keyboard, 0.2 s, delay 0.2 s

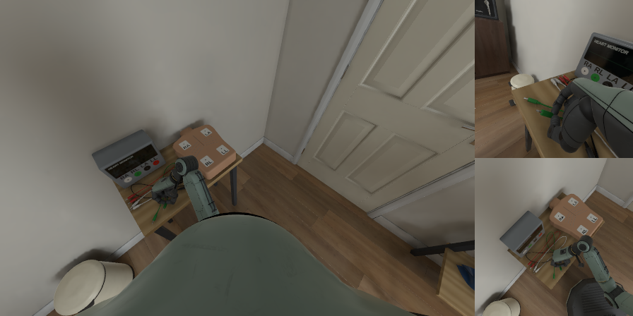R -332 727 273, -4 93 -36, -98 4 21, 0, tips 21 47 127, 27 64 129, 8 52 82, -13 48 74. Base. Camera 749, 0 80 60, 100 0 0

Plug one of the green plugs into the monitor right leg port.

> thumb 0 -3 1 index 0 3 2 middle 0 1 1 ring 0 2 -1
